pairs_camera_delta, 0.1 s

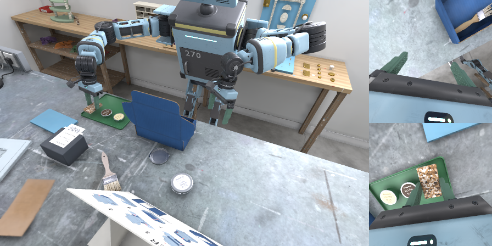R -453 -90 1027, -10 82 56, -86 -36 36, 44. L 137 -40 855, -16 83 53, -38 -55 74, 110. Base. Camera 698, 2 -73 -69

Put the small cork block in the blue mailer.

R: position x=+43 y=-4 z=-25 rotation rx=+0.5 ry=-0.9 rz=-0.5 grip=-10 | L: position x=+0 y=+1 z=+1 grip=+1 | base forward=+0 left=+0 turn_left=+0.0
